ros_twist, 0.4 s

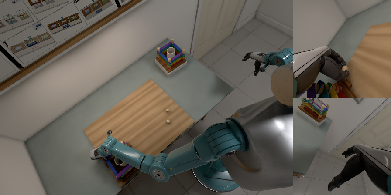R 414 -228 168, 0 0 -100, 100 0 0, 96, tips 15 -12 123, 21 106 124, 4 106 125. L 252 787 36, -1 4 -100, -3 -100 -4, 18, tips 16 -30 124, 21 -63 125, 4 -63 125. Base. Camera -4 452 1070, 45 -4 -89, -31 -94 -12

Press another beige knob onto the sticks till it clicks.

right_twist: {linear: {x: 0.000, y: 0.000, z: 0.000}, angular: {x: 0.00, y: 0.00, z: 0.00}}
right_gripper: {position: 0.096}
right_thumb: {thumb_x: 0.000, thumb_y: 0.000, thumb_z: 0.000}
right_index: {index_x: 0.000, index_y: 0.000, index_z: 0.000}
right_middle: {middle_x: 0.000, middle_y: 0.000, middle_z: 0.000}
left_twist: {linear: {x: -0.002, y: -0.001, z: -0.013}, angular: {x: 0.00, y: 0.00, z: 0.00}}
left_gripper: {position: 0.014}
left_thumb: {thumb_x: 0.000, thumb_y: 0.001, thumb_z: -0.002}
left_index: {index_x: -0.002, index_y: 0.000, index_z: -0.002}
left_middle: {middle_x: 0.000, middle_y: -0.004, middle_z: 0.000}
cmd_vel: {linear: {x: 0.000, y: 0.000}, angular: {z: 0.000}}
